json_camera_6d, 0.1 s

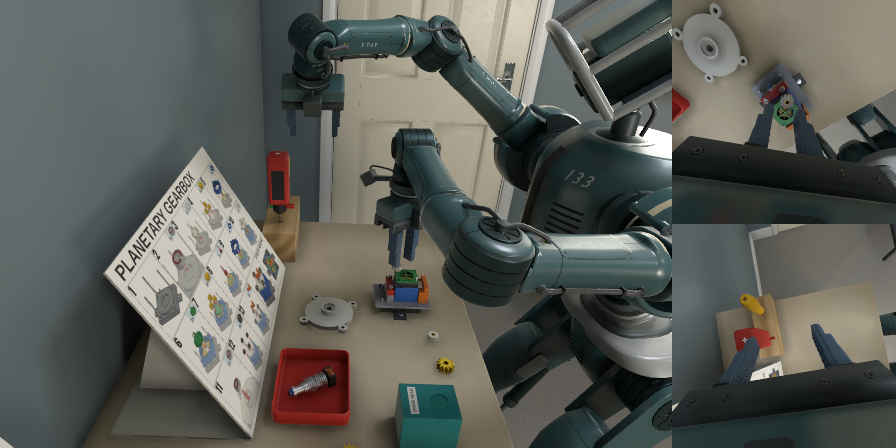R -43 -186 968, -2 53 85, 100 1 2, 70. L 121 59 907, -3 89 46, 79 -26 56, 28. Base. Camera 576, 3 -88 -47
{"right": {"position": [-0.043, -0.186, 0.968], "rotation": [0.002, -0.847, 0.531, 1.000, 0.014, 0.018], "gripper": 0.070}, "left": {"position": [0.121, 0.059, 0.907], "rotation": [-0.617, -0.382, 0.688, 0.786, -0.261, 0.560], "gripper": 0.028}, "base": [0.000, 0.000, 0.000]}

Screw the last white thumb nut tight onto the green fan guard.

{"right": {"position": [-0.043, -0.186, 0.968], "rotation": [0.002, -0.847, 0.531, 1.000, 0.014, 0.018], "gripper": 0.070}, "left": {"position": [0.129, 0.063, 0.890], "rotation": [-0.888, -0.236, 0.395, 0.459, -0.398, 0.794], "gripper": 0.028}, "base": [0.000, 0.000, 0.000]}
